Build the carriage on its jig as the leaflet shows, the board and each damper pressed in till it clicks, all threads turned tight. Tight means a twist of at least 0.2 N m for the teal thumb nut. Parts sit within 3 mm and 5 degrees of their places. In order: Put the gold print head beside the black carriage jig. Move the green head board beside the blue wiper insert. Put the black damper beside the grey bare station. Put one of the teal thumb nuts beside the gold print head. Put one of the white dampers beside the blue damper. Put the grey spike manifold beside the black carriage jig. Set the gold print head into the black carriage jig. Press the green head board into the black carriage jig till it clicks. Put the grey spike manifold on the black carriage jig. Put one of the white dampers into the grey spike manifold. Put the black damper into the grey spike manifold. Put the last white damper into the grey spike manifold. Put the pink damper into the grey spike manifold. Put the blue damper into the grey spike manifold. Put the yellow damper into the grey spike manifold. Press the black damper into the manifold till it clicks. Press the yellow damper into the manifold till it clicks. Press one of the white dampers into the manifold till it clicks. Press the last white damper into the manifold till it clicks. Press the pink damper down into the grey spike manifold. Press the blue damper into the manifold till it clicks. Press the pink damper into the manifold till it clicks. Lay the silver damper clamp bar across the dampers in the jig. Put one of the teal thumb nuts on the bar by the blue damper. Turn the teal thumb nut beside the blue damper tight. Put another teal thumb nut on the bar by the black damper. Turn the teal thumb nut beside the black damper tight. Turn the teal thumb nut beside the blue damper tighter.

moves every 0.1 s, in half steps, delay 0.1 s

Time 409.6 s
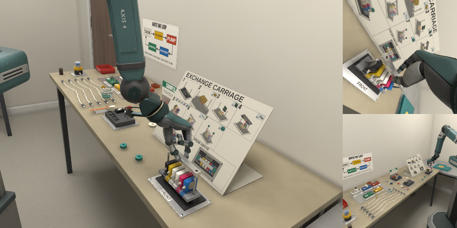C526 R515608406524590464583500556005t516533624i516561625m507545563e459473404

R497504499500500496500
R496508498500498496500
R496510498500498496500
R497512499
R500510500
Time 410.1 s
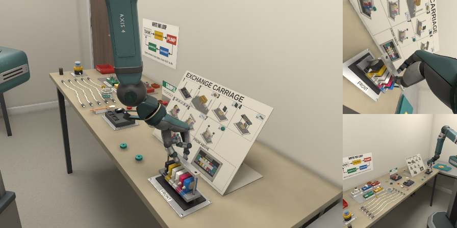C526 R514610405527589464583498556005t516533624i516561625m507545563e460476404

R500508500500500500500
R500508500
R500506500
hold
hold
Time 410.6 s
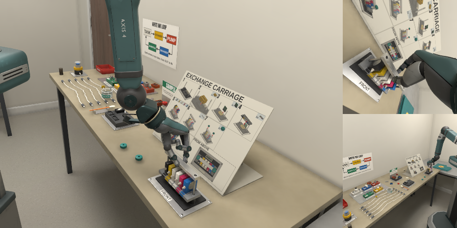C526 R514612405527589464583498556005t516533624i516561625m507545563e461477404

hold
R500502500
R500504500
R500510500
R499516498
R499520498
R500518500
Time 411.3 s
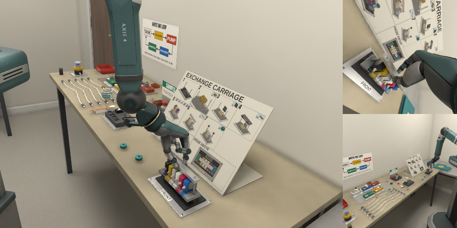C526 R514615405527589464583498556005t516533624i516561625m507545563e463481404

hold
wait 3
Rt501506498i501494498
Rt501500500i500499500
R500500500t500498500i500502500
R500496500t500496500i500504500
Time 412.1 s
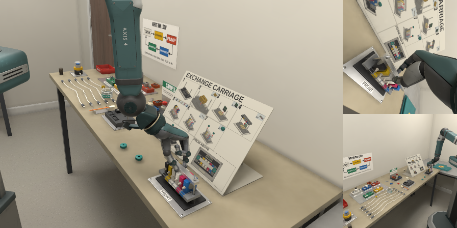C526 R514616405527589464583498556006t515533624i516562625m507545563e463481404

R498486504t500489500i500510500m500500502
R494476509499496498500t500487500i500513500m500498506
R477476534495484492500t500491500i500509500m500498507
R456486561489472486500m500498508
R439498582487464480500m499500506
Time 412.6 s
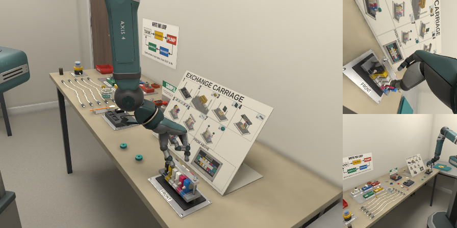C526 R512612408531588464580497560024t515520625i516574626m507544568e461478406

R423508592485458476500i499500500
R415516593485456476500
R412524592487456480500m500500501
R410530589488458481500
R409532584489458483500i500499500
